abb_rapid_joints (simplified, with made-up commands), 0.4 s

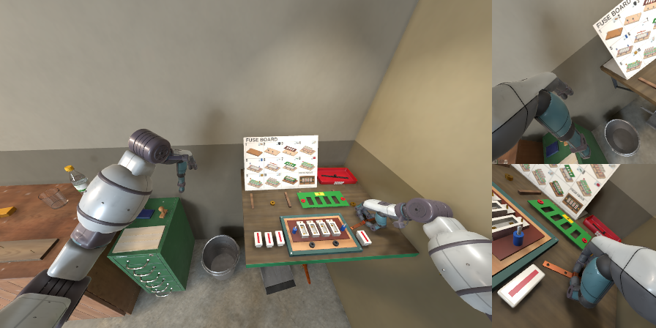R joints 16 49 0 94 61 -63 -19, 625 -510 4, -1 0 -100, 94 35 -1, 0, tips 25 43 133, 27 74 136, 8 54 93. L joints 37 37 -12 119 33 -96 26, 649 298 210, 0 0 -100, -100 0 0, 119, tips 21 13 152, 30 -130 154, 6 -130 154. Torso joints 549. Base. Camera 140 7 683, 79 6 -61, 8 -100 0
T_ROB_R: MoveAbsJ [16.5,48.6,-0.2,94.4,60.5,-63.0,-19.3], v10, fine, tool0;
T_ROB_R: g_MoveTo 0.3;
T_ROB_R: Set_thumb [24.5,43.0,133.3];
T_ROB_R: Set_index [26.9,73.5,135.8];
T_ROB_R: Set_middle [8.3,54.1,92.9];
T_ROB_L: MoveAbsJ [37.3,37.3,-11.6,119.2,33.2,-96.4,26.0], v10, fine, tool0;
T_ROB_L: g_MoveTo 119.0;
T_ROB_L: Set_thumb [21.4,13.5,151.9];
T_ROB_L: Set_index [30.0,-129.6,153.6];
T_ROB_L: Set_middle [5.8,-130.1,154.5];
Set_torso [549.4];
Set_base [0.0,0.0,0.0];

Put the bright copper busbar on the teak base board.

T_ROB_R: MoveAbsJ [16.5,48.8,-0.1,94.8,60.6,-63.4,-18.9], v10, fine, tool0;
T_ROB_R: g_MoveTo 0.6;
T_ROB_R: Set_thumb [24.4,44.6,131.4];
T_ROB_R: Set_index [27.0,71.0,134.0];
T_ROB_R: Set_middle [8.3,53.1,88.9];
